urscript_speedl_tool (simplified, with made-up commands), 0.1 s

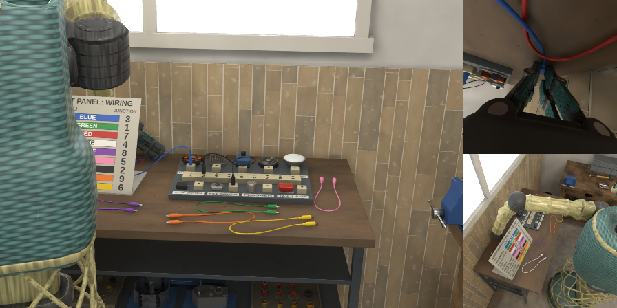R -250 744 2024, 75 65 16, -21 0 98, 11. Base. Camera 775, 1 35 94, 100 -2 0

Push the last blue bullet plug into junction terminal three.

speedl(in_tool([-0.044, -0.009, -0.038, 0.00, 0.00, 0.00]), a=5)
rq_move(242)
set_base([0.000, 0.000, 0.00])
